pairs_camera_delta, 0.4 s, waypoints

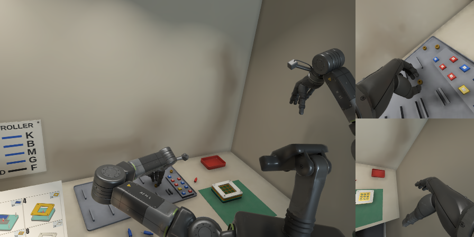R 465 -48 1008, -10 91 40, 14 -38 91, 96, tips 15 -12 123, 21 106 124, 4 106 125, -13 107 122, -28 104 102. L -100 296 1222, -11 91 39, 45 39 -80, 22, tips 15 -28 124, 24 -65 125, 6 -65 125, -10 -40 66, -22 -39 59. Base. Camera 1599, 10 -91 -39

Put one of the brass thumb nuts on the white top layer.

R: position x=+0 y=+0 z=+0 rotation rx=-0.2 ry=-0.3 rz=-0.1 | L: position x=-2 y=+17 z=+6 rotation rx=+0.1 ry=+0.5 rz=-0.2 grip=+1 thumb thumb_x=+0 thumb_y=+0 thumb_z=+0 index index_x=+0 index_y=+0 index_z=+0 middle middle_x=+0 middle_y=+0 middle_z=+0 ring ring_x=+0 ring_y=+0 ring_z=-1 little little_x=+1 little_y=+0 little_z=+0 | base forward=-1 left=+0 turn_left=+0.0
